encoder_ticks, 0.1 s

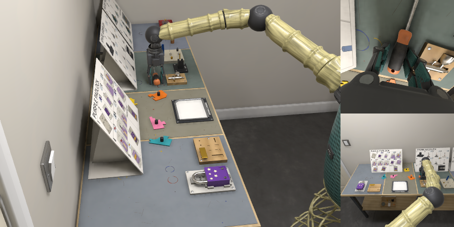R joints 119 46 43 63 -60 -78 84, 887 -564 19, -1 0 -100, -98 -20 1, 46. Torso joints 479. Base. Camera 679 1081 930, 7 -83 -56, -100 -8 -1
3402,2571,2532,2768,1363,1160,3004,46,479,0,0,2048

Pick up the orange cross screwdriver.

3403,2571,2531,2768,1363,1160,3005,46,479,0,0,2048
